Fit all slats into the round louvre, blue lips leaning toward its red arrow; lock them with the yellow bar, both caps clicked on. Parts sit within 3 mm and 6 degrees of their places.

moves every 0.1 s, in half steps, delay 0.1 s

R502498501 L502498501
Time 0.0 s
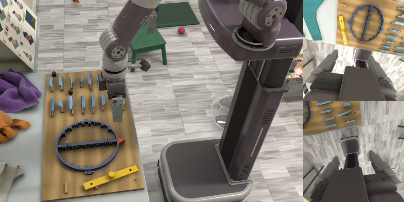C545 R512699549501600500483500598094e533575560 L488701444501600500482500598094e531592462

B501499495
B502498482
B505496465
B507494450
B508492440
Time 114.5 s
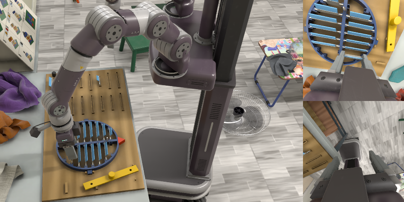C545 R475749592501600500513500599094e498625595 L451756443512599503518501402053e480646469

hold
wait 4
L501500503
L498500503499500497500
L496502502
L499502502
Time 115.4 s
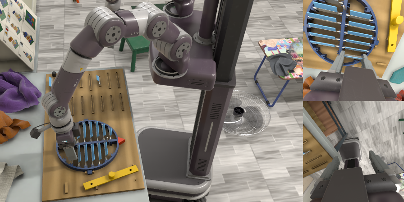C545 R475749592501600500513500599094e498625595 L450756443514599503518500402053e479647469

L501504503
L502504505
L502506505
L503508502
L504508500
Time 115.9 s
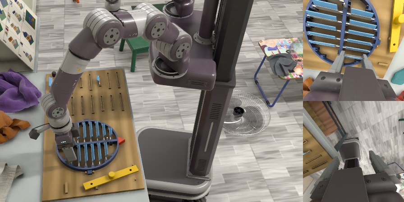C545 R475749592501600500513500599094e498625595 L450758444514599503518500402053e478649469

L503508502
L503504502
hold
hold
L503500502500500500510
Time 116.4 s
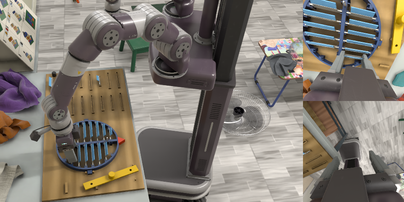C545 R475749592501600500513500599094e498625595 L450760444513599503518500402053e478649468

L503500502500500500505
hold
hold
hold
hold
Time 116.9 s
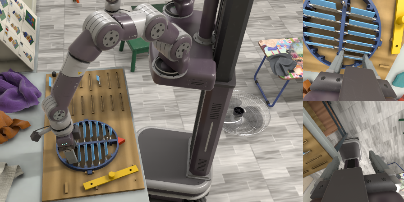C545 R475749592501600500513500599094e498625595 L450760444513599503518500402058e478649468

hold
hold
hold
L502488501
L502478501
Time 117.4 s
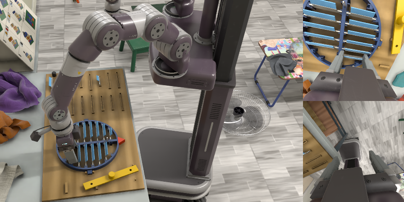C545 R475749592501600500513500599094e498625595 L450759444513599503518500402058e478649469

L501468503
L501466507500506500500
L493472524499524502500
L483482546499546502500
L472490569501570503500
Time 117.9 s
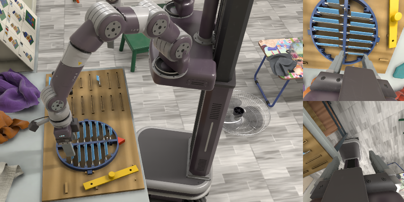C545 R475749592501600500513500599094e498625595 L447752451512599499493500400058e479643474

L462494587502590505500
Re502500501 L458496598503600506500e477482561
L458498603504604505500
L458500603504604505500
L459500601507602504500
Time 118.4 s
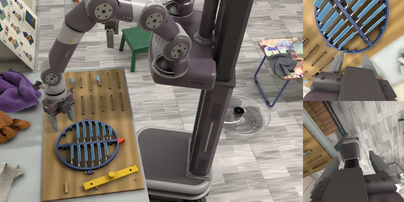C545 R475749592501600500513500599094e498626595 L436752477504600494415500448058e474639490

L460498604508602502500
L460498604508604502500
L460498604507604499500
L461500605507602499500
L459500605507602499500
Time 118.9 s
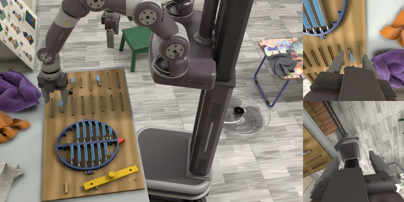C545 R475749592501600500513500599094e498625595 L426752502500600498405501532058e470641506

L460498604506604497500
L461498602505602496500
L465500595505596496500
L472506578505578496500
L479510557504558498500
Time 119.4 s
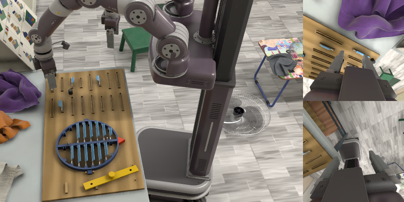C545 R475749592501600500513500599094e498625595 L416753530504600500471501596058e464649519

L488512533503534499500
L497512514503514499500
L500508504
hold
hold
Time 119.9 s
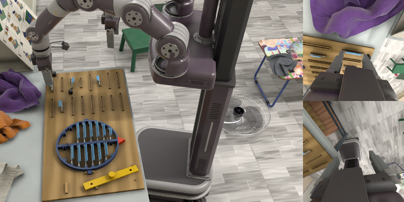C545 R475749592501600500513500599094e498625595 L414755533505600501482500598058e463652522

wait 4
L501498498
hold
hold
hold
L503510499497502505503
L503522499497502510500
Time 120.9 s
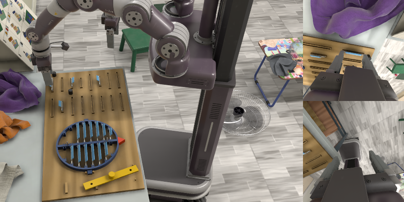C545 R475749592501600500513500599094e498625595 L414756532505600501482500598058e463653522

L503522499
L502516501500500504500
L502508501
hold
hold
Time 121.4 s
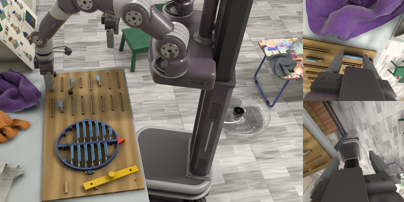C545 R475749592501600500513500599094e498625595 L414760532500600500482500598061e463654523

L501498498500500500487
hold
hold
L503500499500500500492
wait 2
L502486501
L503472499500498500500
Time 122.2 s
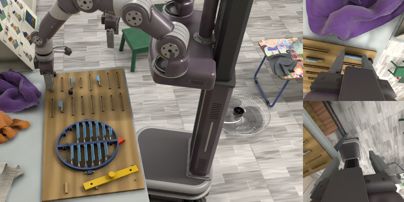C545 R475749592501600500513500599094e498626595 L414760532500600499482501598053e463653523

L504456493500492500500
L509450484499480502500
L519460462498450503500
L527474440498422503500
L533486426498404503500
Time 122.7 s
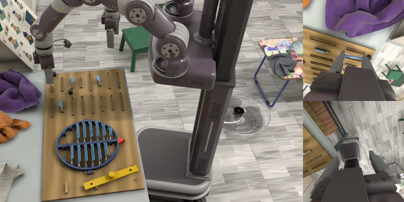C545 R475749592501600500513500599094e498625595 L418750524498600498448501586053e468644518

L539494419495394504500
L541498415494392503500
L541498415494390503500
L540498417493390501500
L545500417492390498500
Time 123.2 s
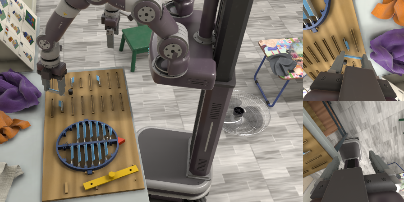C545 R475749592501600500513500599094e498626595 L428749502500600492400501500053e472638507

L543498416490390497500
L545498417491390495500
L545498417493390496500
L544498419494390494500
L542498422495392493500
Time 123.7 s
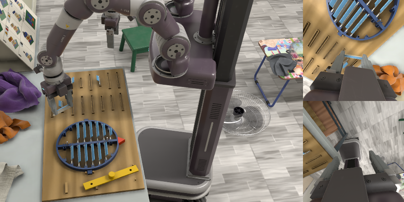C545 R475749592501600500513500599094e498626595 L440749479514599493450501414053e474639494

L539502428497398494500
L533510443498416495500
L524516458498440495500
L516522477499466497500
L506522490498484499500
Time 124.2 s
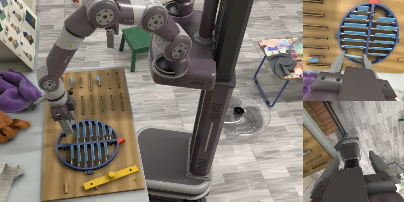C545 R475749592501600500513500599094e498626595 L447753465520598504516501401053e475643481

L503516499
L502506501
hold
L502498501
hold
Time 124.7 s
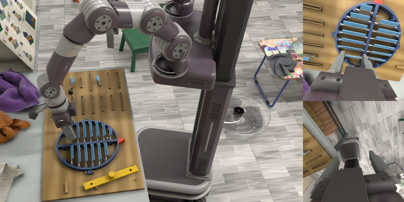C545 R475749592501600500513500599094e498626595 L447755464520598504518500402053e474645481

hold
hold
hold
L502498504
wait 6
L501498503
L500500504501500503500
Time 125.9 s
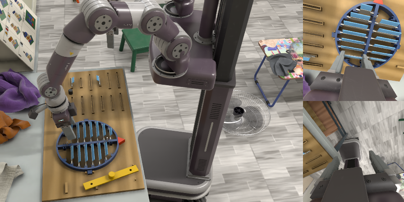C545 R475749592501600500513500599094e498626595 L447755465520598504518500402053e474645481

hold
L501502503
L502504501
L503504499
L503506499
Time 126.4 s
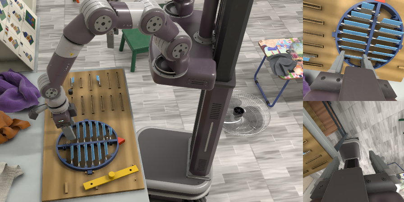C545 R475749592501600500513500599094e498626595 L447757465519598504518501402053e474646481

L502508501
L503508502
L505508503
hold
L503502502
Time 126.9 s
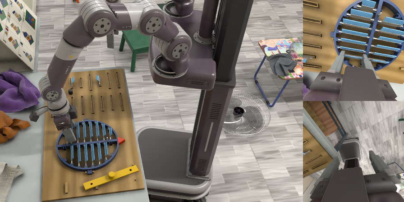C545 R475749592501600500513500599094e498626595 L447759465519598504518501402053e473647480

hold
hold
L503500502500500500510
L503500502500500500505
L503498502
hold
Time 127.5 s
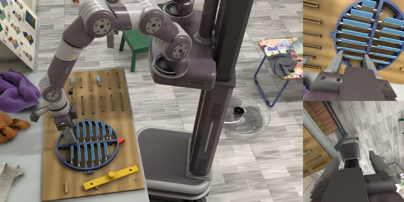C545 R475749592501600500513500599094e498626595 L447759465519598504518501402058e473647480

hold
hold
hold
hold
L502490501
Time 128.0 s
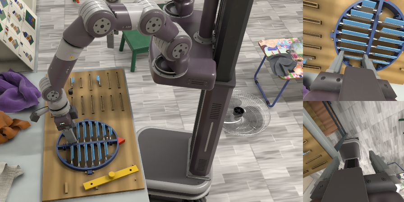C545 R475749592501600500513500599094e498626595 L447759465519598504518501402058e473647480

L502480501
L501470503500502500500
L500468504500506500500
L499474511499524502500
L495482518500546504500
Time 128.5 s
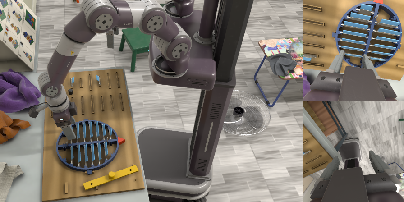C545 R475749592501600500513500599094e498626595 L447754466519598503513501401058e475643483

L489490528501570507500
L484496537502590508500
L481498542504600509500
L483498543507600508500
L483498543507602508500
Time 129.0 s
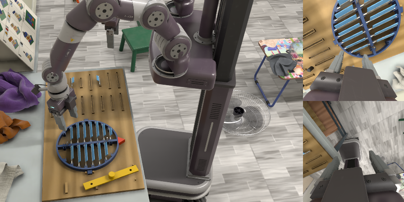C545 R475749592501600500513500599094e498626595 L442752474510599494440501420058e476639491

L484498544509602508500
L483498546511602504500
L483498546511602501500
L486498545510602499500
L486498545511602497500
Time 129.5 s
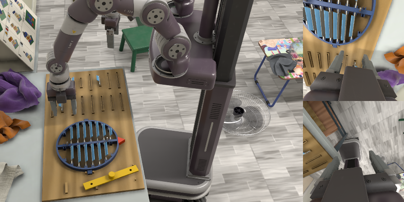C545 R475749592501600500513500599094e498626595 L437752486502600498400502504058e475638496

L486498545511604497500
L486498545510604494500
L490498542507600492500
L491500541507594492500
L493504533504578493500
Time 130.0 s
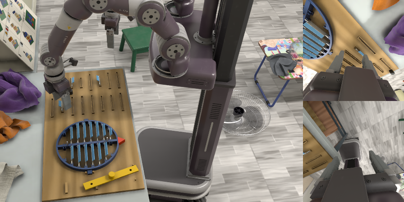C545 R475749592501600500513500599094e498626595 L434752498508600503446502584058e471641502

L493508524503558495500
L498510512502534497500
L502512505501514498500
L502508501
L502502501
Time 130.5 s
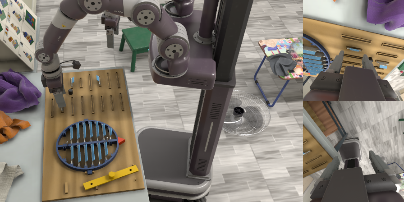C545 R475749592501600500513500599094e498625595 L432755503513599501482502598058e468644505

hold
hold
hold
L500512500501500498480
L500522500502500497500
L500524500
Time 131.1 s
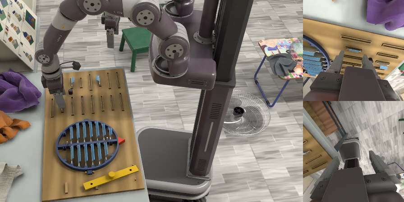C545 R475749592501600500513500599094e498626595 L432758503514599502482501598038e467647504

L500518500
L502508501
hold
hold
hold
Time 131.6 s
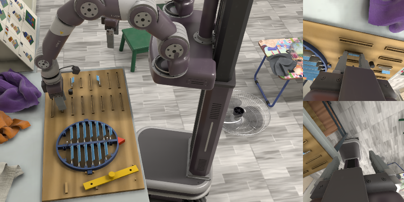C545 R475749592501600500513500599094e498625595 L432761503515599502482501598038e466649504

L500498500500500500487
hold
L502498501500500500492
hold
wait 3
L502484501
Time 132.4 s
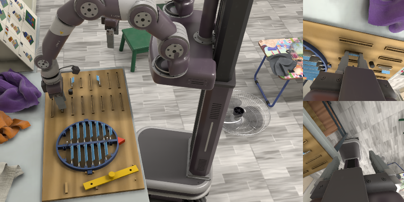C545 R475749592501600500513500599094e498625595 L432761503515599502482501598030e466649504

L503470499500498500500
L503456495500490500500
L505450487499478502500
L508460470498452503500
L509474452498424503500
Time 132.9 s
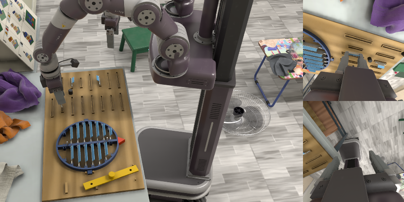C545 R475749592501600500513500599094e498625595 L433751499512599504463501593030e470641502

L511486440497404505500
L512496433496394507500
L512498431494390506500
L513498429494390503500
L514496430493390501500
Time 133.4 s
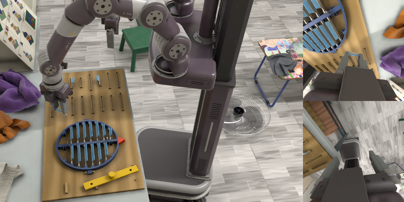C545 R475749592501600500513500599094e498626595 L435749479501600507400500509030e476638490

L514498430491392500500
L514498430491392500500
L515498428492390498500
L517498429493390496500
L517498429494390494500
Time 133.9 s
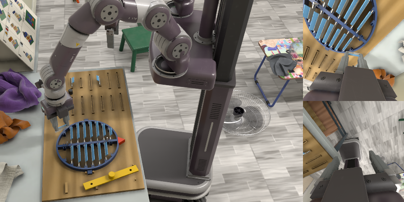C545 R475749592501600500513500599094e498626595 L439749459500600501442501419030e479639481

L517498434495394493500
L515500437497400494500
L513510448497418494500
L512518463498438495500
L506524481499464497500
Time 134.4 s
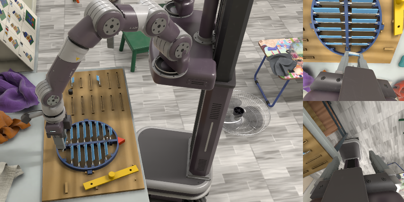C545 R475749592501600500513500599094e498626595 L442752445506600502515501401030e479644472

L504524493498486499500
L503516499
L502506501499500502500
hold
L502498501500500500500
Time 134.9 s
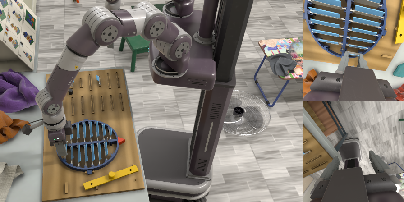C545 R475749592501600500513500599094e498626595 L442756444506600501518500402030e478647471

hold
L501498503
hold
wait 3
L501498503
L498500503
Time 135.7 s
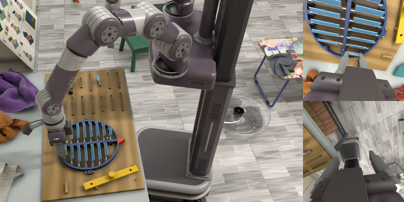C545 R475749592501600500513500599094e498626595 L442756445506600501518500402030e477647471

L497502505501500503500
L498502503
L501502503
L502504504
L502506504
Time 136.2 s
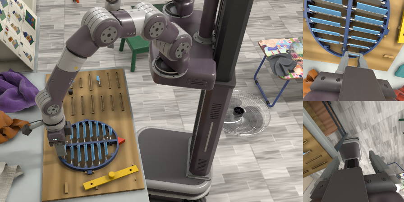C545 R475749592501600500513500599094e498626595 L441757445505600502518501402030e477648471

L503508502
L503508502
L503508502
L503506502
hold
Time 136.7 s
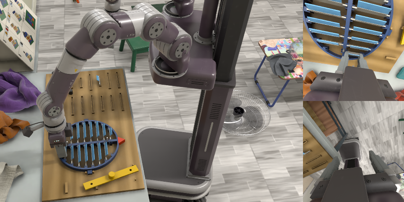C545 R475749592501600500513500599094e498626595 L441760445505600502518501402030e476650470

hold
hold
L503498502498500499510
L503498502499500497505
hold
hold
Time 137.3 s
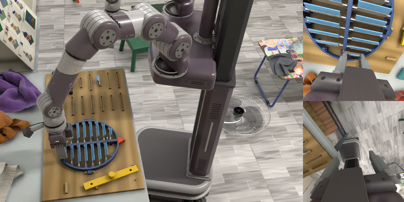C545 R475749592501600500513500599094e498626595 L442760446506600501518500402035e476650470

hold
hold
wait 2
L502488501
L502478501
L503470502499502502500
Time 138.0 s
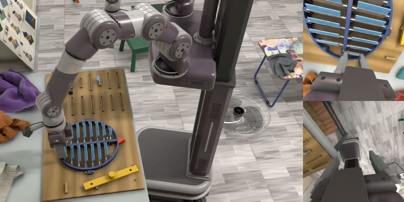C545 R475749592501600500513500599094e498626595 L442758445506600501518500402035e477649471

L502466508500506500500
L500472525500524500500
L497482546500546500500
L495490573500570500500
L494494591501590498500
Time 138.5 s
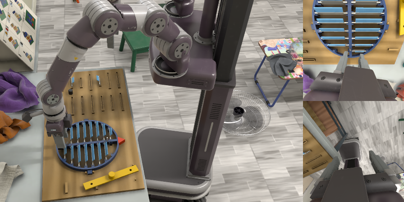C545 R475749592501600500513500599094e498626595 L441752458506600498476500403035e477642478

L493496602501600498500
L492498603500602500500
L494498604500604500500
L494498604500604500500
L493498606500604500500
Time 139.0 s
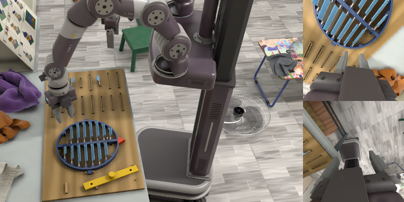C545 R475749592501600500513500599094e498626595 L439752483503600493410500457035e476638495

L491498605500604500500
L490498607500604500500
L491498605500604500500
L491500605500604500500
L491500605500602500500
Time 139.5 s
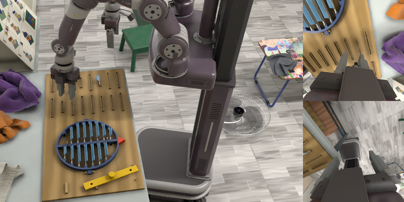C545 R475749592501600500513500599094e498626595 L436752514495600493420500559035e476636513

L492500603502600501500
L492500599502596501500
L494504584502580501500
L495508562502558501500
L496510535502534501500
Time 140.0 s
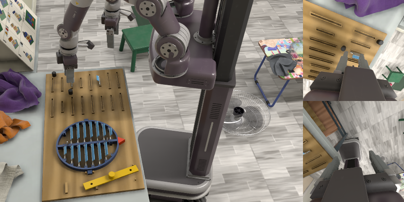C545 R475749592501600500513500599094e498626595 L434754535491600498479500598035e476638525

L501512514500516500500
L501508503
L500502500
hold
hold
L502498501
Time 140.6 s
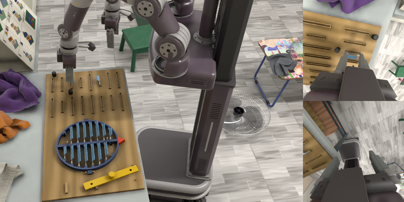C545 R475749592501600500513500599094e498625595 L434755536491600498483500598035e475640526

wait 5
L501500498
hold
hold
hold
L504502498500500509503
L506508497500500516500
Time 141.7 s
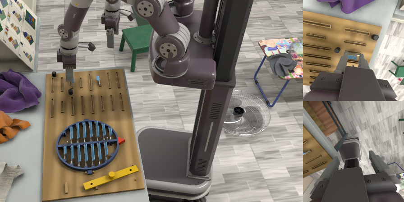C545 R475749592501600500513500599094e498626595 L434756536490600498483500598035e475640526

L507516499499500513500
L506520501
L502518501501500503500
L503512499
L503506499
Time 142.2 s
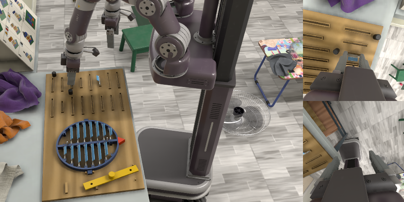C545 R475749592501600500513500599094e498626595 L435761536483598498483499598038e475642527

hold
hold
hold
L502498501500500500487
hold
L503498499
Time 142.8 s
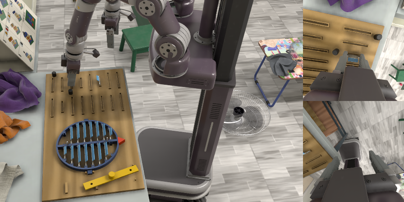C545 R475749592501600500513500599094e498626595 L435761536482598498483499598030e475643527

L501498498500500500492
hold
hold
L503484499
L501470498
